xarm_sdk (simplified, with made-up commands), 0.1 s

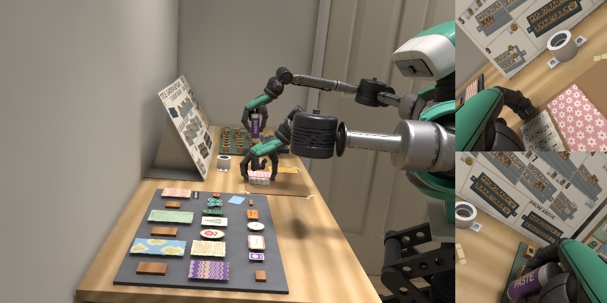R 672 -234 111, -9 -1 -100, 97 24 -9, 24, tips 15 26 124, 23 65 125, 6 64 124, -10 43 56, -22 42 51. L 563 10 22, 0 3 -100, -93 -38 -1, 67, tips 15 -5 124, 24 -88 125, 6 -88 125, -10 -40 65, -22 -39 58. Base. Camera 220 1129 440, 36 -89 -28, -92 -39 6
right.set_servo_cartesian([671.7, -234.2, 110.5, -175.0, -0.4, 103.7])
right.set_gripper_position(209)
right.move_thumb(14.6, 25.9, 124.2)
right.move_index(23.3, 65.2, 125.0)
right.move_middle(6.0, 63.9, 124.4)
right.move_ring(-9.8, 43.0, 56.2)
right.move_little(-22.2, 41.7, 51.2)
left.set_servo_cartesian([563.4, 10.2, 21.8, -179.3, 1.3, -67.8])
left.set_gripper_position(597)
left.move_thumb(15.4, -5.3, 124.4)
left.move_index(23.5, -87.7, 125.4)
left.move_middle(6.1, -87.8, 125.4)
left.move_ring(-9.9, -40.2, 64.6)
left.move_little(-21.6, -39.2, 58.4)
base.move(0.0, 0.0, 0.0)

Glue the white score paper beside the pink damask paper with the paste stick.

right.set_servo_cartesian([671.6, -234.2, 110.8, -175.0, -0.4, 103.7])
right.set_gripper_position(79)
right.move_thumb(16.1, 41.9, 120.2)
right.move_index(21.9, 55.2, 122.1)
right.move_middle(5.7, 58.2, 122.6)
right.move_ring(-9.9, 42.4, 55.8)
right.move_little(-21.9, 41.8, 51.3)
left.set_servo_cartesian([563.1, 11.0, 33.6, -179.3, 1.3, -67.8])
left.set_gripper_position(666)
left.move_thumb(15.5, -2.3, 124.4)
left.move_index(23.5, -92.3, 125.4)
left.move_middle(6.1, -92.3, 125.4)
left.move_ring(-9.9, -40.2, 64.5)
left.move_little(-21.4, -39.2, 58.3)
